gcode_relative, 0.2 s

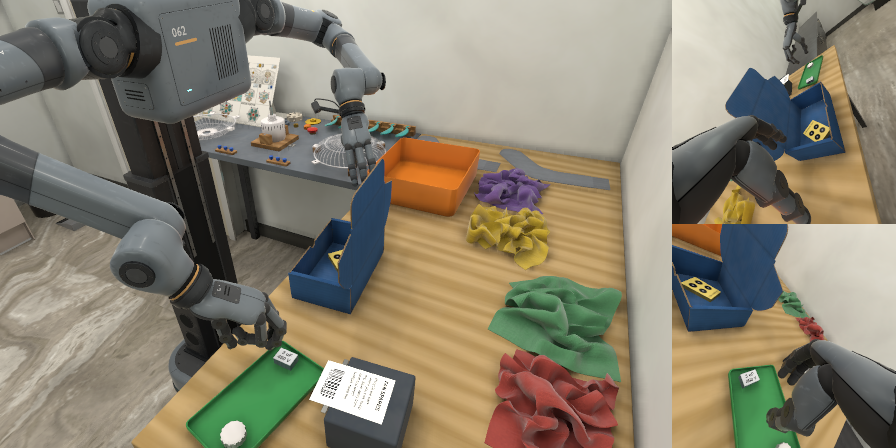R 471 -371 121, 0 0 -100, 83 56 0, 44, tips 17 16 123, 26 77 125, 6 77 124, -13 40 66. L 408 146 174, 14 1 -99, -55 83 -7, 93, tips 16 8 123, 29 -101 125, 6 -102 125, -17 -101 122. Base. Camera 828 -689 639, -42 72 -55, 88 48 -4

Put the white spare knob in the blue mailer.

T1 G91 G1 X5.7 Y-45.5 Z-0.1 A0.3 B-0.1 C-2.1 S44.6
T2 G91 G1 X0.0 Y0.0 Z0.0 A0.0 B0.0 C0.0 S92.8
